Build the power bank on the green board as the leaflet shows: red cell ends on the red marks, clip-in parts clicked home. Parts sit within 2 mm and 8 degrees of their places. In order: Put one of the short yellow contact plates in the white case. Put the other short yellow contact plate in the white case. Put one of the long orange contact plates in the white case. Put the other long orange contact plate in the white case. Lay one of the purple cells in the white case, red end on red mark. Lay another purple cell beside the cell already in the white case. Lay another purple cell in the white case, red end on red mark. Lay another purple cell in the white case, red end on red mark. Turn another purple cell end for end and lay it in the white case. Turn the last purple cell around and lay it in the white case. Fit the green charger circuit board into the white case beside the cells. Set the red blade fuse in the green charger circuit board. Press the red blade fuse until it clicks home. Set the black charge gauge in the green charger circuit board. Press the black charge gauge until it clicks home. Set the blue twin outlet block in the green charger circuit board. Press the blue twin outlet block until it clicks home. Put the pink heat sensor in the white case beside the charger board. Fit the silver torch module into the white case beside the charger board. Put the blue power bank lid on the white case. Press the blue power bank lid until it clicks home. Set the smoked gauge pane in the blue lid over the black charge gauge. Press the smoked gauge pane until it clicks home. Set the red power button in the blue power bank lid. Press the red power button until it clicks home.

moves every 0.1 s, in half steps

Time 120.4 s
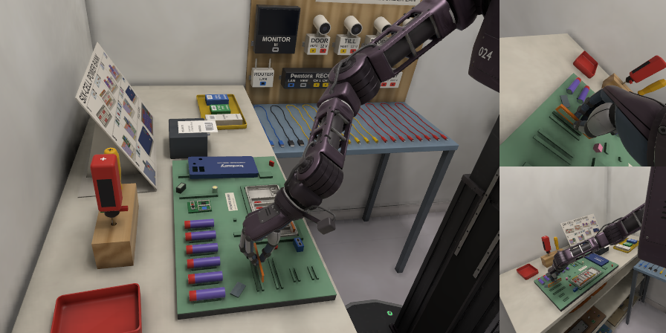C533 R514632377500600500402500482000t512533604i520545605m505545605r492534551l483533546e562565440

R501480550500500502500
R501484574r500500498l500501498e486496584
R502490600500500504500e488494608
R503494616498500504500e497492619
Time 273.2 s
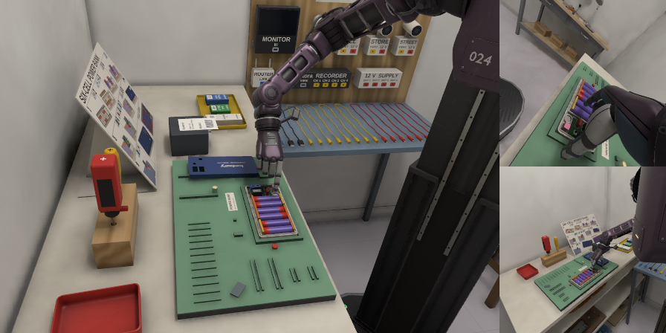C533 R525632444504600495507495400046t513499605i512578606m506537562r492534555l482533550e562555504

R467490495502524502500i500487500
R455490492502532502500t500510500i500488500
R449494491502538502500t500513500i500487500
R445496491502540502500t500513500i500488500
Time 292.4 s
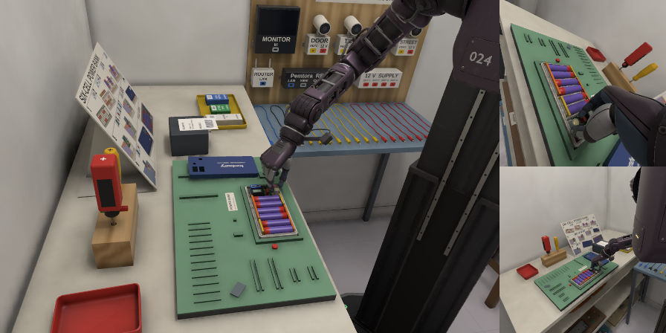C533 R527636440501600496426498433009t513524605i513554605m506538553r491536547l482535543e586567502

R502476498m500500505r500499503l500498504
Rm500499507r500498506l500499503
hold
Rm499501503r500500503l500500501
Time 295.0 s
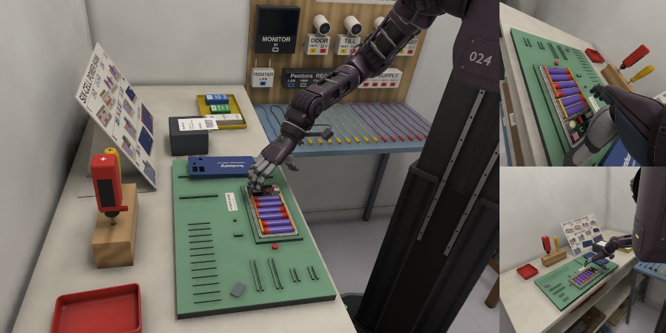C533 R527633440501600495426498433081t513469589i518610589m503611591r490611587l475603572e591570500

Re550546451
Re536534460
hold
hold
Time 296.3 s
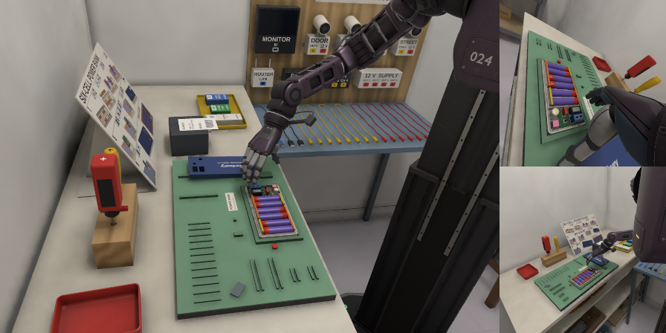C533 R518630448501600497448498414081t513481599i518598599m503597601r490598598l477592582e580564504

R408502569500424502500t500499500e382472485
R410504565498424504500t500501499i500495502m500497501e387494456
R421506558498430504500t499499499i500499500m501500500
R434510550498442504500t499501500i500499500m501500500
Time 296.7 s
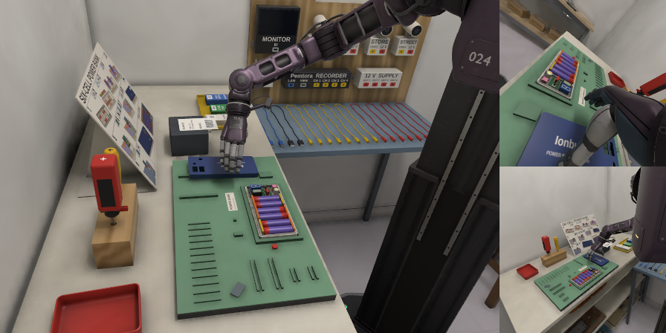C533 R503631460501600497489497401081t513482599i517594601m503595602r490596598l477591583e558560498

R453516539500458502500t500504502i500498500m500499500
R472518525502474502500t500501501i500501500m499500500e439500450
R487514511502486502500m500501500e463496469
Rm500501500
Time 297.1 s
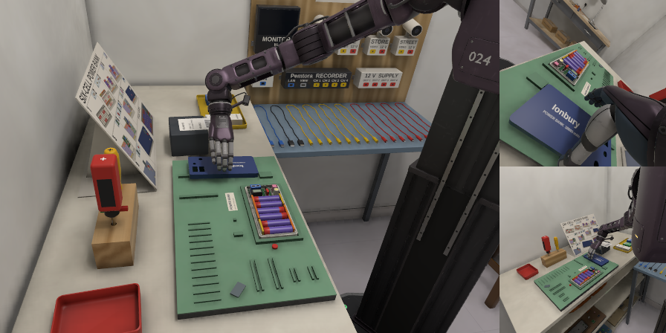C533 R494634467500600497516497401081t512484600i518594601m503595602r490596598l477592583e546561488

hold
hold
Rl499503498
hold
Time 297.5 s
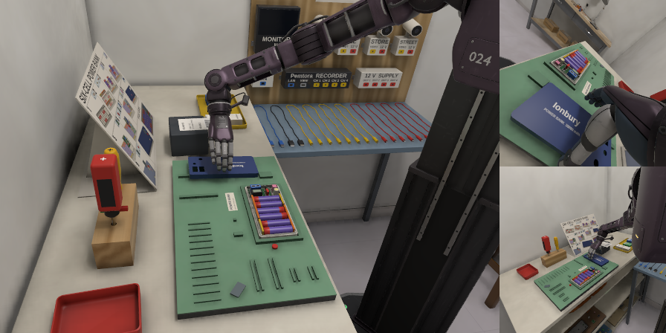C533 R494634467500600497516497401081t512484600i518595601m503596602r490596598l477592583e545560488

hold
hold
hold
R504498500l500499500
hold
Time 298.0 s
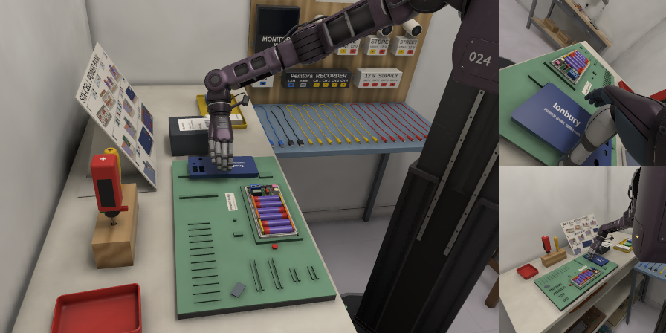C533 R494634467500600497516497401081t513483600i518595601m503596602r490596598l476594581e545560488

R504498498l500499500
hold
Rl501499501
hold
hold
Rl500501500
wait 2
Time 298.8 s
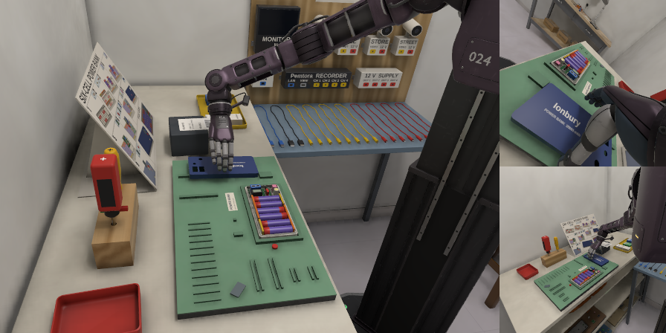C533 R494634467500600497516497401081t512483600i518595601m503596602r490596598l476594582e546560489

R502502496498498504500
R503506494499498506500
R503518492499498506500
R501526494
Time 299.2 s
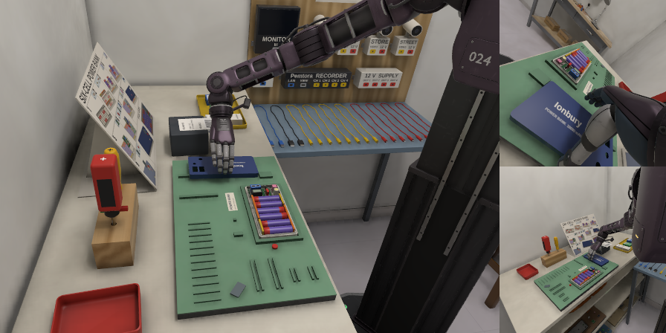C533 R494637466497600496518497402081t512483600i518595601m503596602r490596598l477594582e546561488

R500528496
R500524496t500504502i500495503m500495503r500496503l500492505
R502514498t500506503i500494503
R502508498i500493503m500495503r500495503
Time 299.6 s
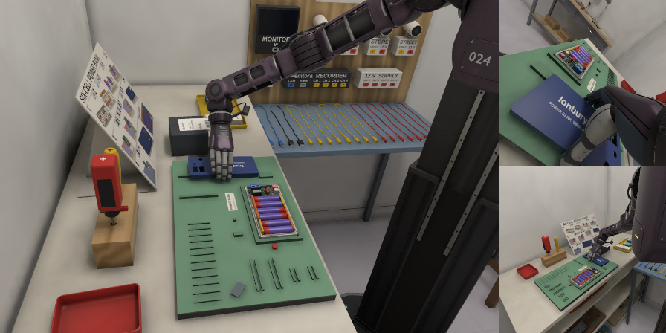C533 R494641466497600496518497402081t512487602i517590604m503591605r490593601l477587586e545564484

Rt500505502i500494502m500494501r499494502l500499501
Rt501500500i500501500m500494500r499494501
Rr500495500
Rt500503501i500499500m500501500r500496500l500497502
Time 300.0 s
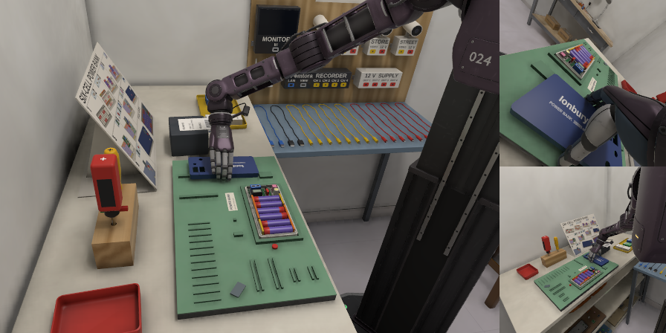C533 R494641466497600496518497402081t513486602i518591604m503587605r489587602l476587586e544564483

Rt500508502i500497501m500500501
Rr500499500
Rm500498500
Rt499504501i500497501r500497501
hold
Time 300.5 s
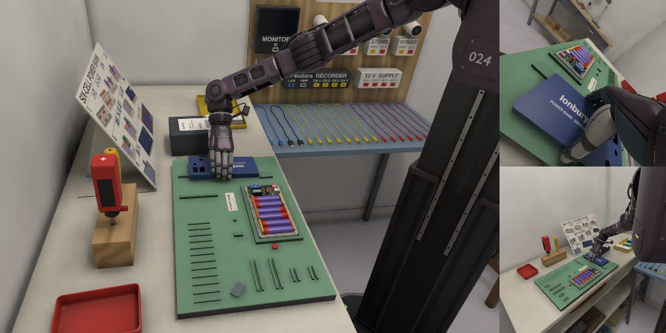C533 R494641466497600496518497402081t513489603i518590604m503588605r489588602l476584588e544564483

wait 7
R502496498
hold
R502494498
R502494498
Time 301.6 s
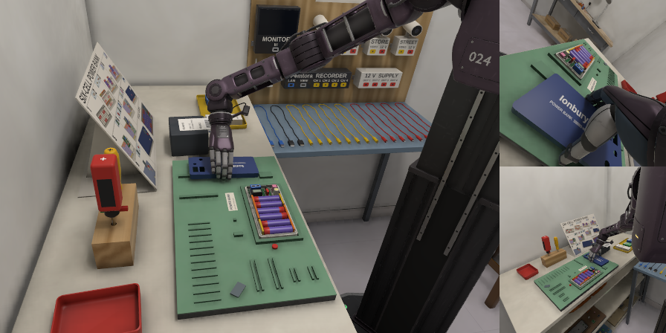C533 R494641466497600496518497402081t513489603i518590604m503588605r489587602l476584588e544564483

R502490498
R504490498
hold
Rt498504501r501498501
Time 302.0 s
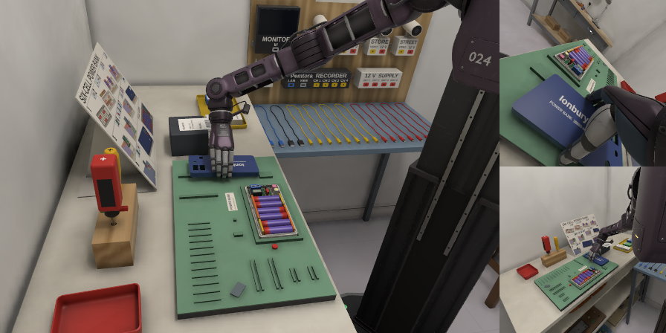C533 R494640466497600496518497402081t513489603i518590604m503588605r489587602l476584588e545563485

R502496498
hold
hold
hold
R502494498
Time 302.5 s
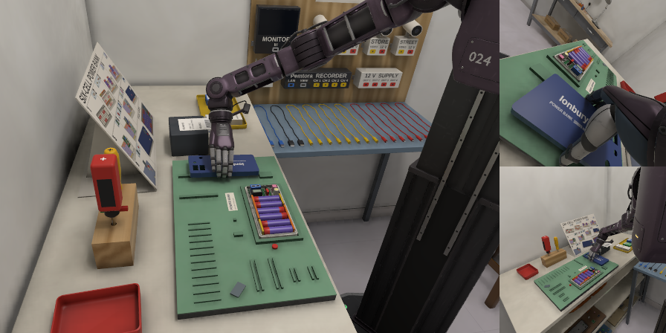C533 R494639466497600496518497402081t512488603i518590604m503588605r490588602l476584588e545563485

R502486498
R502478500
R502472498
R505474493500506500500
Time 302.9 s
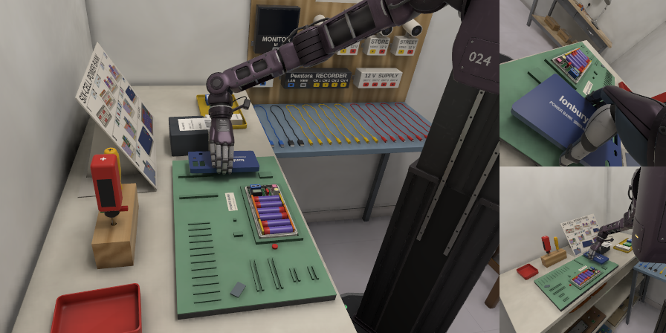C533 R494636466497600496518497402081t511488603i518590604m503588605r490588602l476584588e546562488

R510476483500516500500t501504502i500498501r500499500
R523482468500532500500
R534484453500546500500
R544488438500562498500e559482555
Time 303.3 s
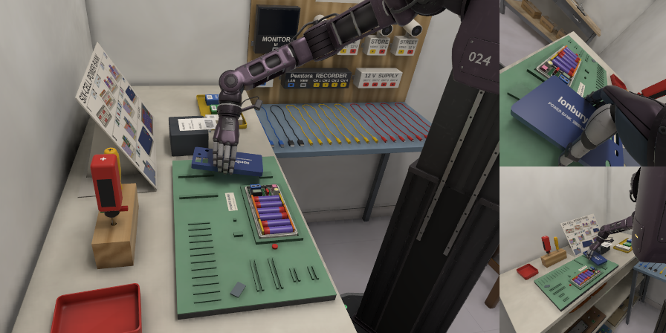C533 R498632460496600498495497400081t513487602i518590604m503588605r490588602l476584588e554560496

R547490429500574498500e551472551
R549494425500574498500e538476539
R547496427498566498500e546508518
R543496428496564498500e573558489
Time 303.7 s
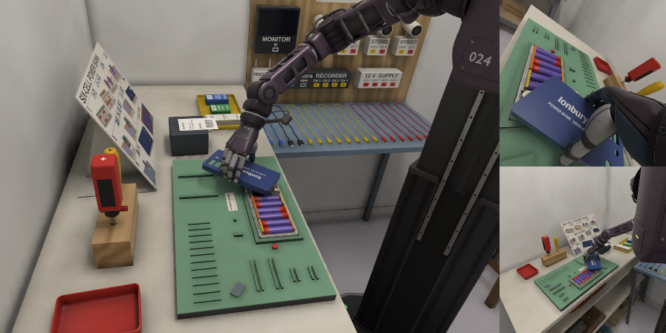C533 R506632448497600500455498411081t513487603i518590604m503588605r490588602l476584588e563556504

R543498428496568498500e610606455
R543500426498574500500e629628415
R547504423500580500500e635630377
R545506423500578500500e619608358
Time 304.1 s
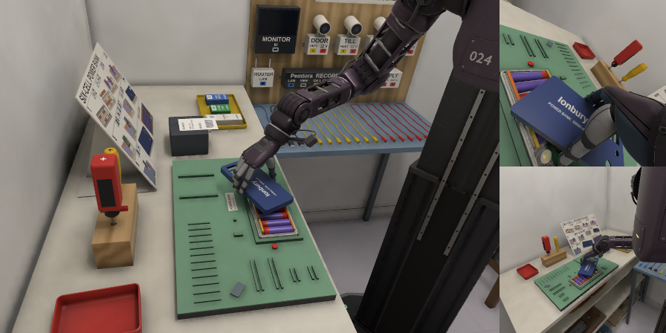C533 R516632433497600499416497447081t513487603i518590604m503588605r490588602l476584588e586578490

R542510430500572500500e590576373
R535512442500558500500e559544404
R524516462500540500500t499505502r500498501e532522439
R516518476500524500500e517510464
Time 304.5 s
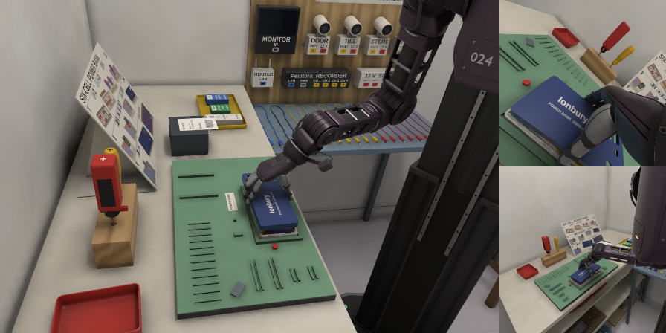C533 R522634423497600499402497479081t512487602i518590604m503588605r489588602l476584588e599589470

R507522487e503504488
R504520496r500499500e494500503
Re493498507
R502504500
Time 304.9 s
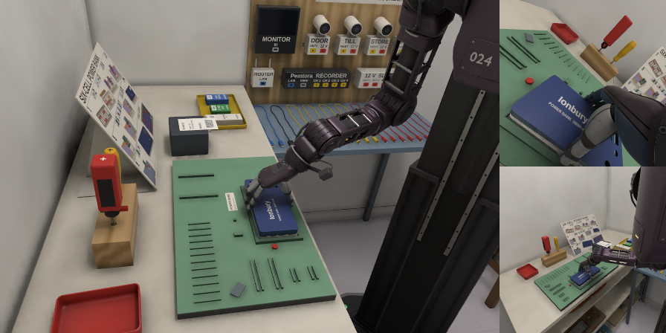C533 R522637422497600499402497482081t512487602i518590604m503588605r489588602l476584588e599590469

hold
hold
hold
hold
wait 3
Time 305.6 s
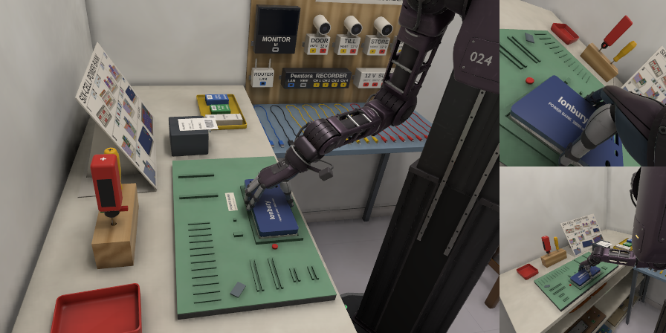C533 R522637422497600499402497482081t512487602i518590604m503588605r489588602l476584588e599589469

hold
hold
R500500498
R498500498
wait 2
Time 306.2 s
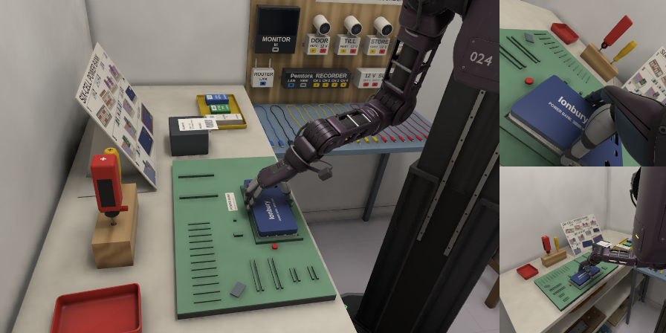C533 R522637422497600499402497482081t512487602i518590604m503588605r489588602l476584588e599589469

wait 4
R504502502498502496500e495498509
R506504503495504494500e492496517
R506506503495504494500
R504508500e487496515
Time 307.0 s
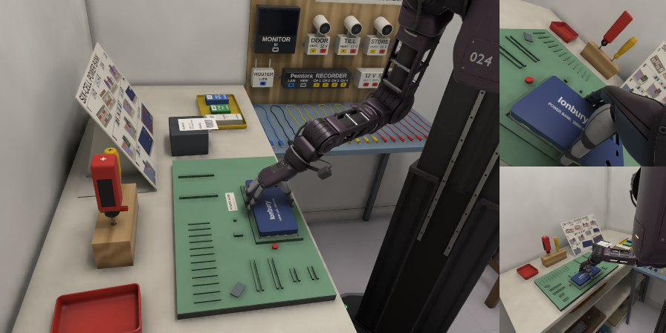C533 R523638423499600498401499484081t512487602i518590604m503588605r489588602l476584588e598589471

hold
hold
hold
Rt501505502i499498501
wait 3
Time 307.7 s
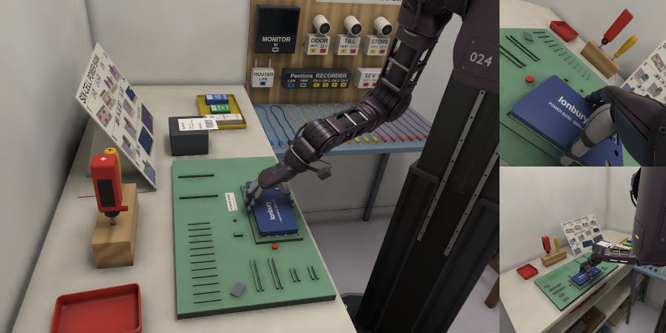C533 R523639423500600497401499484081t512487602i517590604m503588605r489588602l476584588e597589472

R500502498t500503501i500499500m500499500r500499500e495498507
R500504498t499500500i501500500m500499500r500499500e491496509
Rt500498499i500502499m500502500r500502500l500502499e491496509
Rt500496498i500505497m500505499r500505499l500503498
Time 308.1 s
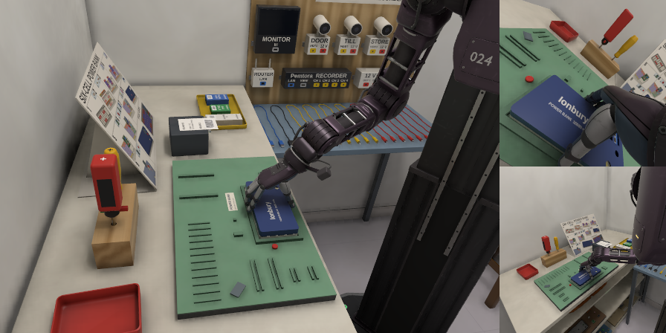C533 R523639423500600497401499484081t512484601i517591604m503588605r489589602l476585588e596588473

R502500498t501495497i500509495m500508497r500508497l500507496
Rt501497498i500509495l500506496
Rt501500499i500508494l500506496
R500496498t500502500i500502498
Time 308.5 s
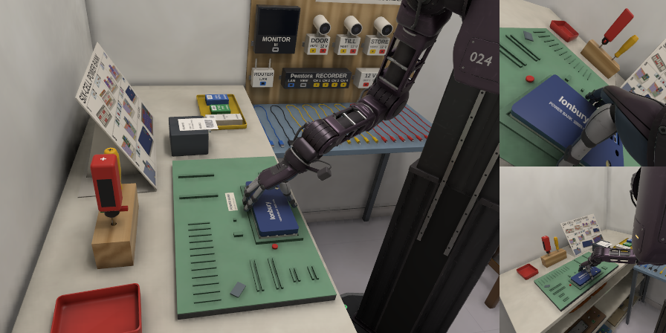C533 R523639423500600497401500484081t513482600i517598600m503596602r489596599l477589585e596588474

R500490498t500501500i500498500l500503498
R500484500t500501500i500497502l500503498
R502478500l499503498
R502474498
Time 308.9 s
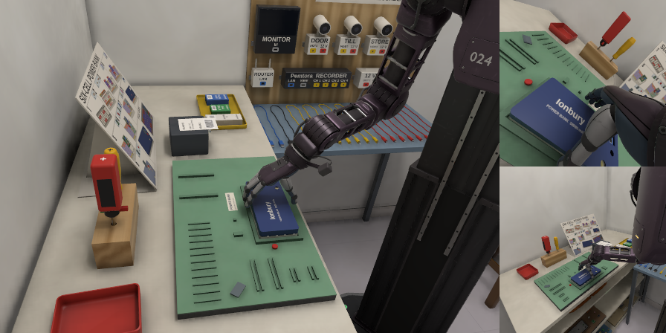C533 R523636423500600497401499484081t513483600i517596601m503596602r489596599l476592583e595588474

R502474498l500501499
R500478498
Rl500501499
hold
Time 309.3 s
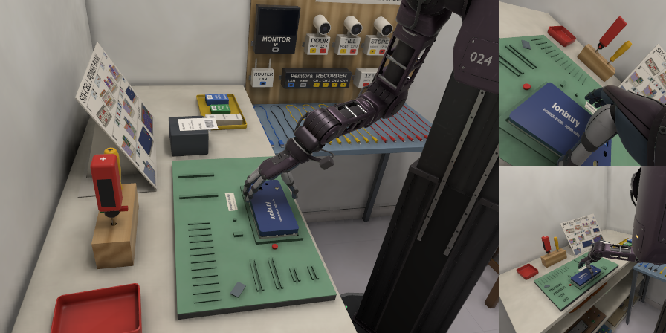C533 R523632423500600497401499484081t513483600i517595601m503596602r489596599l477591583e595587475

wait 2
Ri500499500m500494501r500499500
R502498498t500502502i498497502m500472499r500481502l499498501
Rt500505503i497495502m501452483r501453492l502469506
Rt500506503i496495502m502451466r502442467l505446490
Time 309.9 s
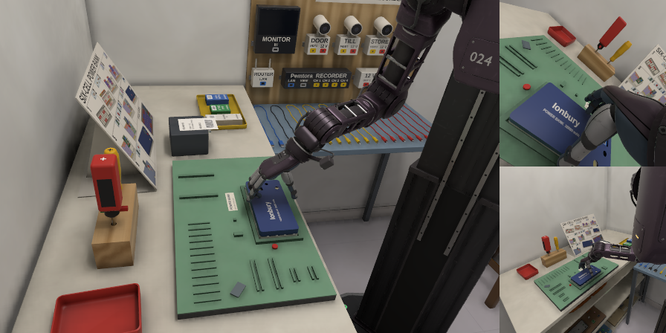C533 R523632423500600497401499484076t513486602i515592603m504557594r490562598l478573591e595587475

Rm501470466r502460458l505448467
Rl503472463
Rr501498487l501495475
Rm501499495l501500493
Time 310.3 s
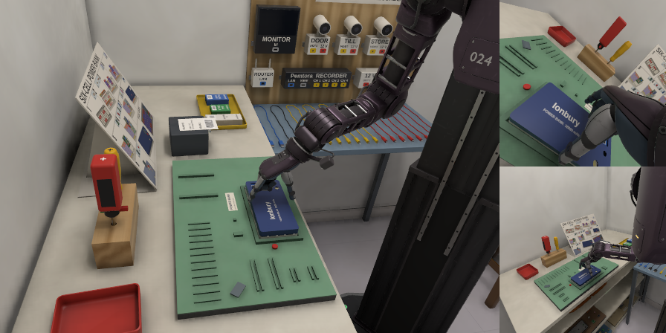C533 R523632423500600497401499484061t513489603i513590603m505537566r492534559l482532554e595587475

Rt500505501i500495501r500500496l500501496
R500500498500496500500t500510499i499487497
R500498498500492500500t500514494i500483489
R500500498500484500500t500514488i500486487
